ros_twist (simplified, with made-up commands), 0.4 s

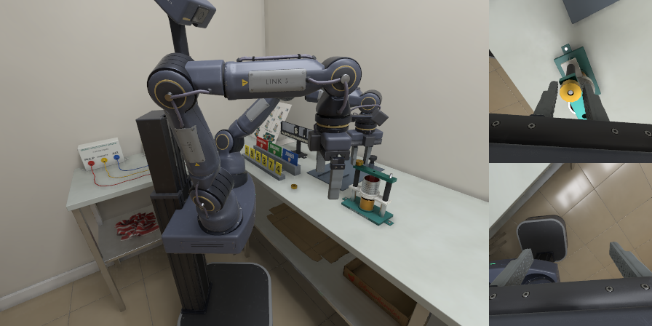R 365 -317 314, 0 0 -100, 0 -100 0, 110. L 579 22 191, -1 0 -100, 99 10 -1, 35. Base. Camera 226 -788 588, -9 90 -43, 100 7 -6

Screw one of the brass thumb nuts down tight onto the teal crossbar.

right_twist: {linear: {x: 0.000, y: 0.000, z: 0.000}, angular: {x: 0.00, y: 0.00, z: 0.00}}
right_gripper: {position: 0.110}
left_twist: {linear: {x: 0.000, y: -0.001, z: -0.001}, angular: {x: 0.00, y: 0.00, z: 0.12}}
left_gripper: {position: 0.024}
cmd_vel: {linear: {x: 0.000, y: 0.000}, angular: {z: 0.000}}
